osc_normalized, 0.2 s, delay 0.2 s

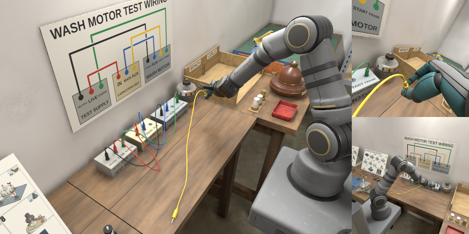R 534 -231 157, 48 -7 -87, 30 -93 23, 2, tips 12 29 104, 13 49 105, 5 38 53. Base. Camera 109 621 742, 46 -66 -60, -83 -56 0

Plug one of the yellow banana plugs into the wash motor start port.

[0.312, 0.039, 0.029, 0.101, -0.103, -0.093, 1.00, 0.000, 0.000, 0.000, 0.000, 0.000, 0.000, 0.000, 0.000, 0.000, 0.000, 0.000, 0.000]
